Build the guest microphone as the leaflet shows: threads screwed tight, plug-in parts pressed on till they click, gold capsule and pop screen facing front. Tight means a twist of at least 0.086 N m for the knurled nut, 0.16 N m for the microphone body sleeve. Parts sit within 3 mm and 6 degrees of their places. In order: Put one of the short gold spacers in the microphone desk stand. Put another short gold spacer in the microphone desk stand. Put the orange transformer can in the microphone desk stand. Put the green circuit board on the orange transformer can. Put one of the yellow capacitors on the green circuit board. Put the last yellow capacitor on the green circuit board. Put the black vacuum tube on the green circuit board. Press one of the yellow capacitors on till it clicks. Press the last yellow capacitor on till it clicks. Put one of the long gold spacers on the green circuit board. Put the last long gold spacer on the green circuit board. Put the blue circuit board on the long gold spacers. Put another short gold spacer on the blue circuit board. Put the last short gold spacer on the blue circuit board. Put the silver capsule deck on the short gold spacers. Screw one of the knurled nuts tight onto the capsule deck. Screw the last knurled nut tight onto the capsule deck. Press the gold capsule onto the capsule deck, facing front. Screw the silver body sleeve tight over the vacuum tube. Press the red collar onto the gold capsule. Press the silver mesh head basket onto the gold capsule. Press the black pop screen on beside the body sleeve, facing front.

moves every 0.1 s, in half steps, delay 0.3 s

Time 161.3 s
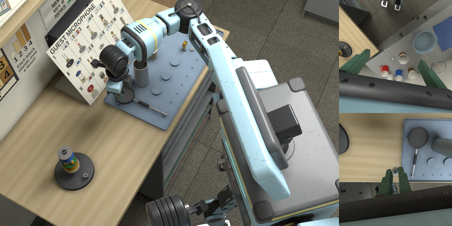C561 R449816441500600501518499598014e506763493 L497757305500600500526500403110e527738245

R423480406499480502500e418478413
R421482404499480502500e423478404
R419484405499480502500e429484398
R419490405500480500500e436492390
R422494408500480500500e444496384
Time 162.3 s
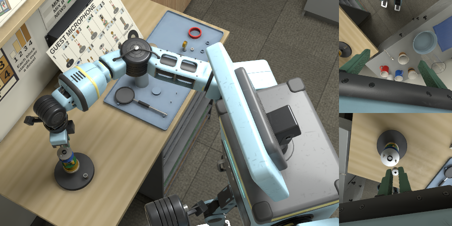C561 R410811390501600500482500598014e469758439 L497757304500600500526500403110e527738245

R496506501
hold
hold
R500508500
R501516503
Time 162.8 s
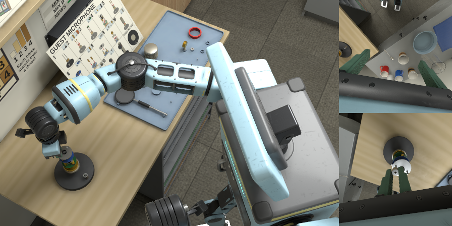C561 R406815386500600500479500598014e468760433 L497757305500600500526500403110e527738245

R501518503
R499516502
R500516500
R500516500
R500512500
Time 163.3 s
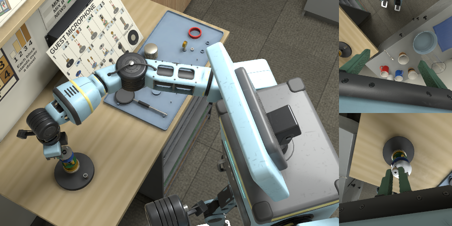C561 R406818386500600500480500598014e468762434 L497757305500600500526500403110e527738245

hold
hold
R500502500500540500500
R500502500500580500500e500494500
R502502501501594503500
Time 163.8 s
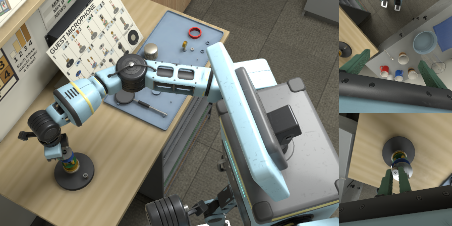C561 R407820386500600500480500598014e468763434 L497757305500600500526500403110e527738245

R502502501501596503500
R502502501500594500500
R502502501500594500500e501496498
R503502499500594500500
R503502499500596500500
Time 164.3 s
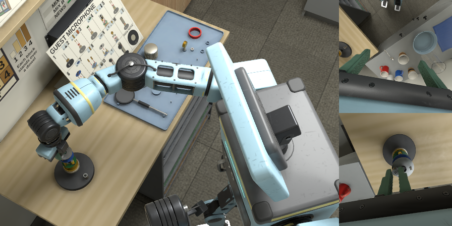C561 R407820386500600500558500582014e468762434 L496757305500600500526500403110e527738245

R503502499500596500500e500496500
R504502499500590500500
R504502499500556500500
hold
hold
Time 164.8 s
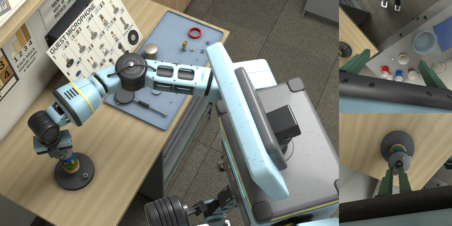C561 R406820386500600501600500509014e468761434 L496757305501600500526500403110e526738245

hold
R503502499500540500500
R503502499500578500500e501496498
R503502499499594502500
R501502498499594502500
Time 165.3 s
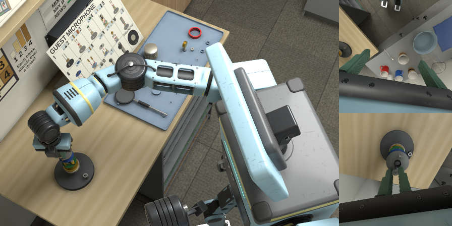C561 R406820386500600501599500488014e468761434 L496757305500600500526500403110e527738245

R501500498498594499500
R501500498498596499500e501494496
R501500496500596500500
R501500496499594502500
R501500496499594502500
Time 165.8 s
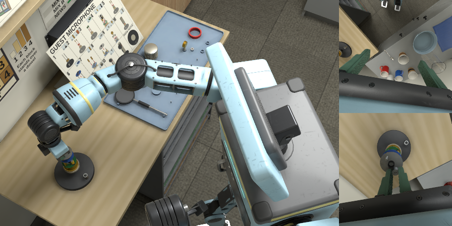C561 R406820386500600500554500416014e468760433 L497757305500600500526500403110e527738245

R501500496499588502500e501494498
R501500496500554500500
R501500496498518499500
hold
hold
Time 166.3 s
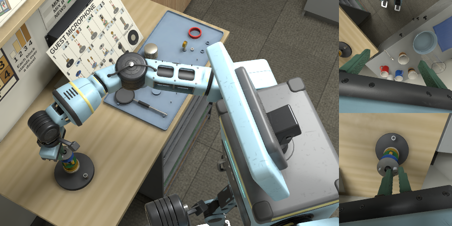C561 R406820386500600501480501402014e468759433 L497757305500600500526500403110e527738245

R501500496500538500500
R501500498500578500500
R501500498499592502500e500494500
R501500498499592502500
R501500498497594501500
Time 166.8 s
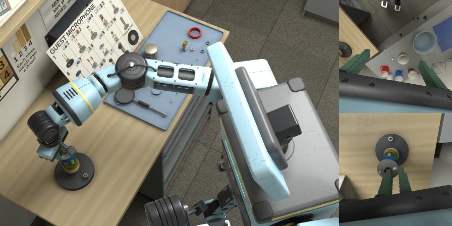C561 R406820386500600501452501412014e468759433 L497757305500600500526500403110e527738245

R500500500497596501500
R500500500499594502500e500492500
R500500500499592502500
R500500500499592502500
R498500499499588502500
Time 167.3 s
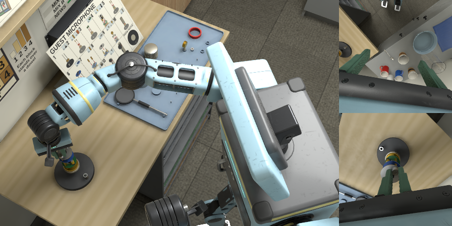C561 R406820386500600500402500481014e468758433 L497757305500600500526500403110e527738245

R498500499499554502500
R498500499499520502500
hold
hold
R498500499500498500510
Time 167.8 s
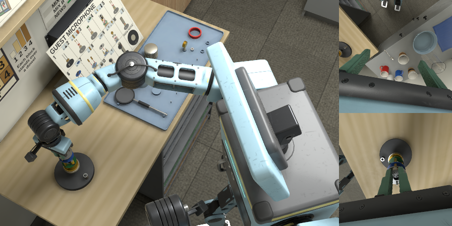C561 R407820386500600500408500539014e468758433 L497757305500600500526500403110e527738245

R498500499500498500507
hold
hold
R502500501500494500500e501492498
R502500501500456500500e500494500
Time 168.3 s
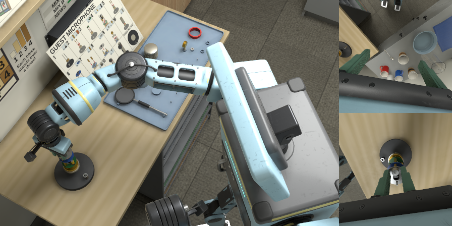C561 R406820386500600500408500539024e468758433 L497757305500600500526500403110e527738245

R502500501500416500500
R502504501501398498500
R500500500501396498500
R500500500500394500500e500500500
R500500500500394500500
